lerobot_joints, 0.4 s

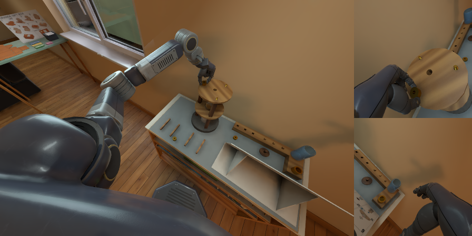R joints 86 57 -37 83 61 -95 -30, 392 -572 301, 0 0 -100, 100 0 0, 96, tips 15 -12 123, 21 106 124, 4 106 125, -13 107 122, -28 104 102. L joints 28 79 -65 69 74 -72 -7, 624 95 325, 0 0 -100, -74 68 0, 11, tips 13 -28 124, 17 -63 126, 7 -45 69, -10 -42 62, -21 -41 56. Torso joints 654. Base. Head 23 55. Camera 100 27 724, 53 23 -82, 39 -92 0
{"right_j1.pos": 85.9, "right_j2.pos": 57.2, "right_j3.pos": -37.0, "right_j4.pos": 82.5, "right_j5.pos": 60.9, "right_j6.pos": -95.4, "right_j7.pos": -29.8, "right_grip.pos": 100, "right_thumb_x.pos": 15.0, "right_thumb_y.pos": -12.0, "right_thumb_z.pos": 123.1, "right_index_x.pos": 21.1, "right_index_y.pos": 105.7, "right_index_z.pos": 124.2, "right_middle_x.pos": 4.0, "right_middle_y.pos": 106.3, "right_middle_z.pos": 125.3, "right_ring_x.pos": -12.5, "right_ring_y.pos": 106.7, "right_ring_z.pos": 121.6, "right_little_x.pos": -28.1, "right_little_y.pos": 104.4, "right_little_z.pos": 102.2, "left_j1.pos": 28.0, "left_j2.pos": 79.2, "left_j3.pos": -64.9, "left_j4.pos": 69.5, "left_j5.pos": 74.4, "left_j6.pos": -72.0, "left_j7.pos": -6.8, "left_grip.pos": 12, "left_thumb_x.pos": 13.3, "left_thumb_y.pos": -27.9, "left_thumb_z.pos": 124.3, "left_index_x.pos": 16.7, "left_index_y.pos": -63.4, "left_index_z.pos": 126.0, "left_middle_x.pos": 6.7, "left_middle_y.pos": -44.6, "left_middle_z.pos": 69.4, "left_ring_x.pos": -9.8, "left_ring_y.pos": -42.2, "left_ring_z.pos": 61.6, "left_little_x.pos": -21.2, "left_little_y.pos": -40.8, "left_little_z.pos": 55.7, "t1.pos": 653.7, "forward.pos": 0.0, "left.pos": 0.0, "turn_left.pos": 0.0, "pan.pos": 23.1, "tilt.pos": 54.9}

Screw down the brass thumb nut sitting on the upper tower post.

{"right_j1.pos": 85.9, "right_j2.pos": 57.2, "right_j3.pos": -37.0, "right_j4.pos": 82.5, "right_j5.pos": 60.9, "right_j6.pos": -95.4, "right_j7.pos": -29.7, "right_grip.pos": 100, "right_thumb_x.pos": 14.9, "right_thumb_y.pos": -12.0, "right_thumb_z.pos": 123.1, "right_index_x.pos": 21.1, "right_index_y.pos": 105.6, "right_index_z.pos": 124.3, "right_middle_x.pos": 3.9, "right_middle_y.pos": 106.3, "right_middle_z.pos": 125.3, "right_ring_x.pos": -12.6, "right_ring_y.pos": 106.7, "right_ring_z.pos": 121.6, "right_little_x.pos": -28.2, "right_little_y.pos": 104.3, "right_little_z.pos": 102.2, "left_j1.pos": 28.0, "left_j2.pos": 79.2, "left_j3.pos": -64.9, "left_j4.pos": 69.4, "left_j5.pos": 74.4, "left_j6.pos": -72.0, "left_j7.pos": -6.9, "left_grip.pos": 0, "left_thumb_x.pos": 7.5, "left_thumb_y.pos": -43.0, "left_thumb_z.pos": 122.1, "left_index_x.pos": 23.3, "left_index_y.pos": -49.9, "left_index_z.pos": 122.6, "left_middle_x.pos": 6.6, "left_middle_y.pos": -44.6, "left_middle_z.pos": 69.5, "left_ring_x.pos": -9.9, "left_ring_y.pos": -42.1, "left_ring_z.pos": 60.8, "left_little_x.pos": -20.8, "left_little_y.pos": -40.8, "left_little_z.pos": 55.8, "t1.pos": 653.7, "forward.pos": -0.1, "left.pos": -0.1, "turn_left.pos": 0.0, "pan.pos": 23.1, "tilt.pos": 54.9}
